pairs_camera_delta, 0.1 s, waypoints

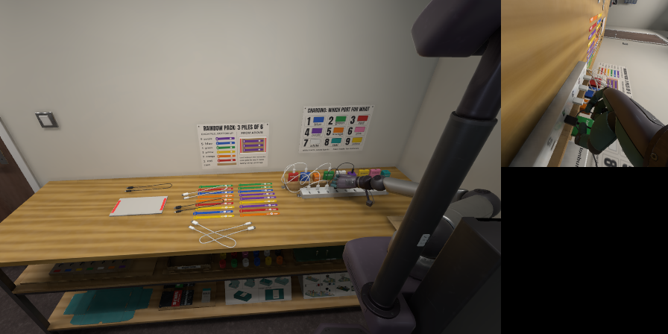R 479 94 1285, -7 2 100, -100 0 -7, 11, tips 17 29 106, 17 65 107, 7 44 74, -10 40 66, -22 40 59. Base. Camera 823, 0 -85 -52

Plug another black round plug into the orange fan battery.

position x=-31 y=-57 z=-51 rotation rx=-16.7 ry=+3.9 rz=+10.0 grip=-1 thumb thumb_x=+1 thumb_y=+0 thumb_z=+0 index index_x=-1 index_y=+0 index_z=+1 middle middle_x=+0 middle_y=+0 middle_z=+0 ring ring_x=+0 ring_y=+0 ring_z=-1 little little_x=+0 little_y=+0 little_z=-1 | base forward=+0 left=+0 turn_left=-0.1
